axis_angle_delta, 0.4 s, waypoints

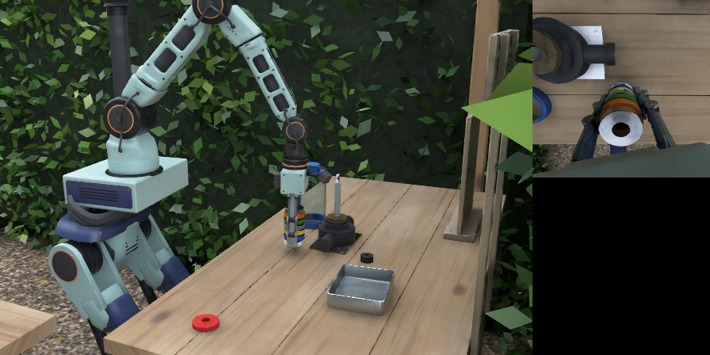R 446 82 808, -2 0 -100, 18 -98 0, 51. Base. Camera 877 -1241 1344, -34 90 -26, 93 35 -1

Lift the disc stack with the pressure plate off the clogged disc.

position: -0.1 0.0 -2.6; rotation: -0.30 -0.46 0.83 0.9; gripper: 4.2
base: 0.0 0.0 0.0
